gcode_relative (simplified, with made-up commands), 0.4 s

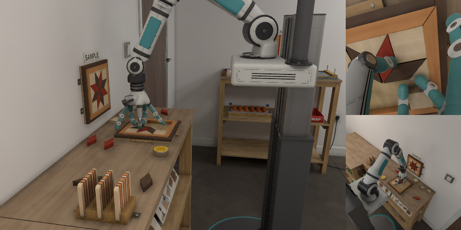R 547 94 40, -2 1 -100, 37 -93 -1, 41, tips 0 -30 147, 96 -31 142, 16 23 147, -16 22 147, -102 -33 139. Base. Camera 185 1283 465, 17 -94 -30, -98 -18 0

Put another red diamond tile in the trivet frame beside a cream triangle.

G91 G1 X0.0 Y0.1 Z9.1 A0.0 B0.0 C0.0 S41.7
M100 (index) 4.1 -1.0 -2.8
M100 (little) -1.4 0.1 -1.7
